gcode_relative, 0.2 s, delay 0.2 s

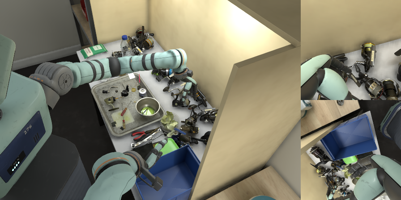R 503 112 335, 36 93 -10, -21 -2 -98, 54, tips 13 6 105, 18 73 105, 3 73 105. L 518 511 124, 17 -57 -81, -50 -75 43, 49, tips 13 4 104, 12 -79 107, 6 -36 63. Camera 587 -221 921, -22 63 -75, 94 33 0

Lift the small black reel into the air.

T1 G91 G1 X0.0 Y0.0 Z0.0 A0.0 B0.0 C0.0 S54.5
T2 G91 G1 X2.1 Y4.6 Z-7.7 A-1.2 B0.6 C3.3 S49.4
